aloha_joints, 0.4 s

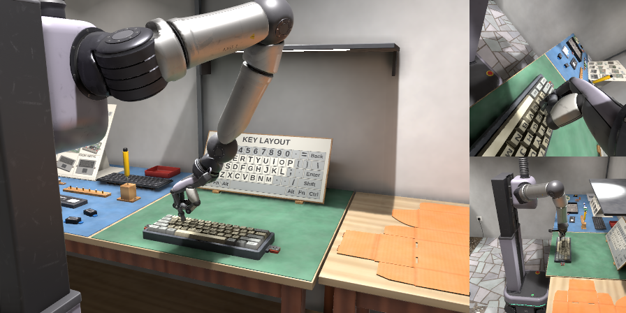R joints 117 36 11 124 -129 10 14, 313 -101 58, 0 0 -100, 0 100 0, 0, tips 19 39 69, 14 43 105, 5 37 64, -8 33 57. Torso joints 806. Base. Camera -497 -587 421, 89 39 -22, 40 -92 -1
[2.046, 0.624, 0.187, 2.172, -2.248, 0.176, 0.239, 0.00, 0.019, 0.039, 0.069, 0.014, 0.043, 0.105, 0.005, 0.037, 0.064, -0.008, 0.033, 0.057, 0.806, 0.000, 0.000, 0.000]

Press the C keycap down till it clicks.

[1.935, 0.634, 0.231, 2.093, -2.247, 0.174, 0.201, 0.00, 0.018, 0.037, 0.068, 0.015, 0.040, 0.105, 0.005, 0.037, 0.063, -0.008, 0.034, 0.055, 0.806, 0.000, 0.000, 0.000]
